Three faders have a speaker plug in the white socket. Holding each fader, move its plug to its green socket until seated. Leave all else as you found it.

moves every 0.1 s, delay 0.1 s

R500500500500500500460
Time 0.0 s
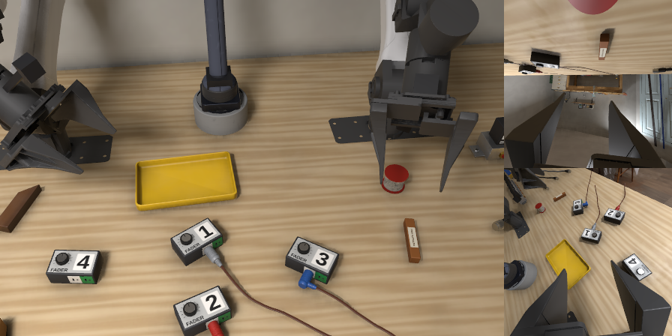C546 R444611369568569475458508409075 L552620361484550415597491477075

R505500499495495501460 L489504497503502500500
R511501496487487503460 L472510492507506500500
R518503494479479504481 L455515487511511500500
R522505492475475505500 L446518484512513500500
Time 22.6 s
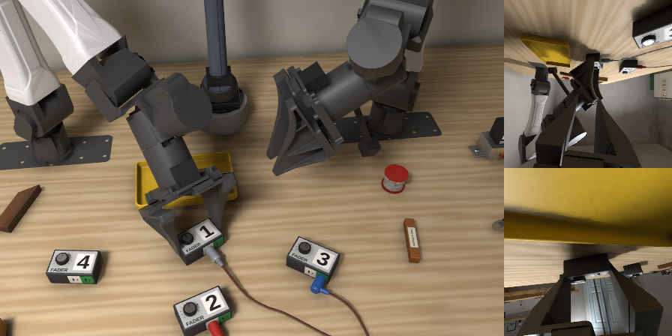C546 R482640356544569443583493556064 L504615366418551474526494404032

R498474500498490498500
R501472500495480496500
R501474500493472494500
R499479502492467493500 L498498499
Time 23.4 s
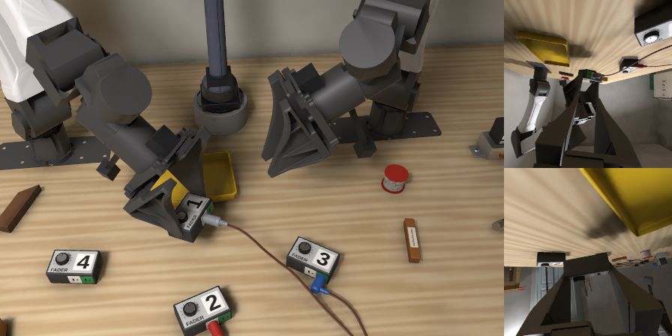C546 R478626359579558479526500596064 L498614365418551475526494404032

R496482503491466493500 L470498492
R497482501492469494500 L473498493
R498486500494478495500 L481498496
R499491500496488497500 L489499497
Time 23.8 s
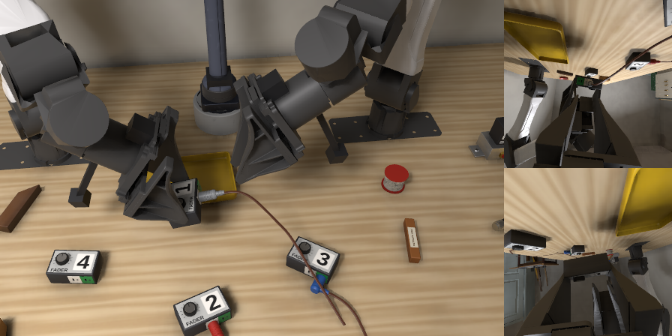C546 R477622360585552505490507599064 L489614363418550474526494404032

R500495500498495498500 L494498498
hold
L498498499
hold
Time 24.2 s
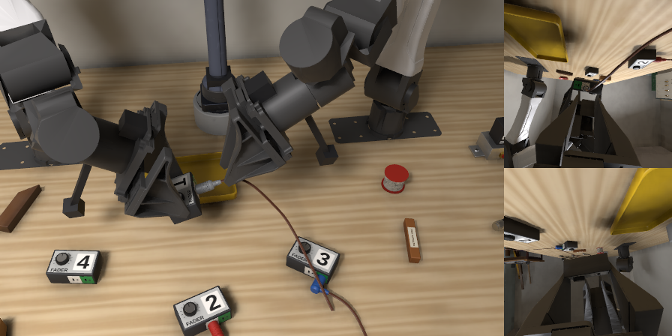C546 R476621360586551509484509598064 L487614362418551475526494404032

hold
L493503501500500501500
L487508501
L484512500500500501500
L486514499501499501500
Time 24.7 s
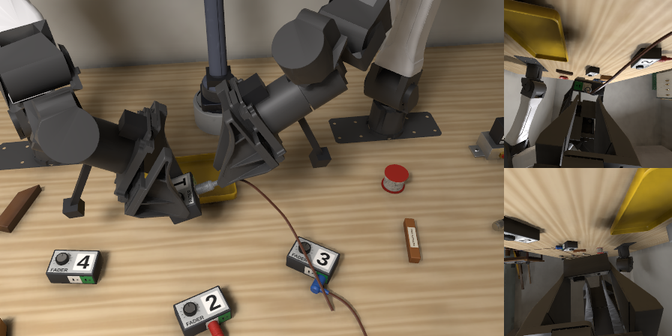C546 R476621360586551509484509598064 L483616362417549474526494404032

L487514499
L489512499
L492508499
L496505500
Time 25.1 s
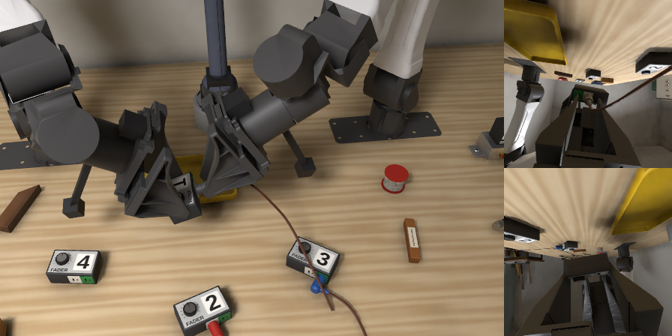C546 R476621360586551509484509598064 L479620362417549474527494404032

L499503500
hold
L499502500500500500468
L499502501
hold
